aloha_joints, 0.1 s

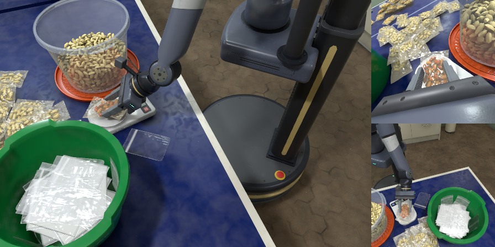R joints -68 63 88 68 -36 146, 390 488 823, 72 33 -61, 42 -91 0, 50. Torso joints 522. Camera -58 936 1510, 25 -55 -80, -92 -40 0
[-1.181, 1.098, 1.543, 1.187, -0.621, 2.543, 0.45, 0.522]

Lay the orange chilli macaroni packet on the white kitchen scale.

[-1.180, 1.115, 1.535, 1.172, -0.625, 2.559, 0.45, 0.522]
